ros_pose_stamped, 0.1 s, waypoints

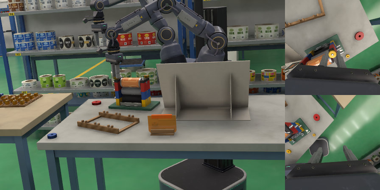R 428 -375 321, 0 0 -100, 0 -100 0, 70. L 530 -88 179, -1 0 -100, -6 -100 0, 25. Base. Camera 1567 1494 565, -58 -77 -26, -78 62 -8
right_pose: {position: {x: 0.4275, y: -0.3750, z: 0.3215}, orientation: {x: -1.000, y: 0.000, z: -0.001, w: 0.000}}
right_gripper: {position: 0.0703}
left_pose: {position: {x: 0.5304, y: -0.0881, z: 0.1792}, orientation: {x: 0.999, y: -0.032, z: -0.004, w: 0.001}}
left_gripper: {position: 0.0255}
base: {forward: 0.0000, left: 0.0000, turn_left: 0.000}

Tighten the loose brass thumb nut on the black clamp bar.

right_pose: {position: {x: 0.4276, y: -0.3745, z: 0.3216}, orientation: {x: -1.000, y: -0.002, z: 0.000, w: -0.001}}
left_pose: {position: {x: 0.5307, y: -0.0879, z: 0.1798}, orientation: {x: 0.985, y: -0.172, z: -0.003, w: 0.000}}
left_gripper: {position: 0.0005}
base: {forward: -0.0001, left: 0.0004, turn_left: 0.001}
